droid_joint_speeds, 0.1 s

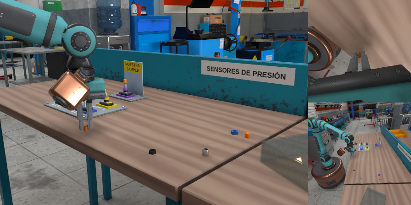R joints 5 4 107 0 69 95, 676 -49 30, 0 0 -100, 98 -17 0, 11. Camera 543 -873 296, 36 90 -25, 92 -38 -2

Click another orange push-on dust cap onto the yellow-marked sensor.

[-0.30, 0.11, -0.26, 0.00, 0.16, 0.08, 1.00]
